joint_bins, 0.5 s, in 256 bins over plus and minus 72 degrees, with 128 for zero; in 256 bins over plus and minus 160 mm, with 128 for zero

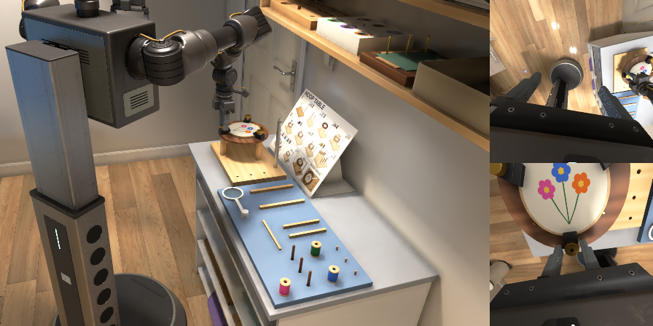R joints 99 10 -132 91 -49 8 -155, 534 -137 160, 0 0 -100, -56 -83 0, 34. L joints 143 31 -117 122 -69 39 -157, 420 222 498, 0 0 -100, 42 -91 0, 110. Torso joints 848. Base. Camera -809 -1058 930, 74 45 -50, 54 -84 5

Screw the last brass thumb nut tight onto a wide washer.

128 128 128 128 128 128 128 1 128 128 128 128 128 128 128 255 128 128 128 128
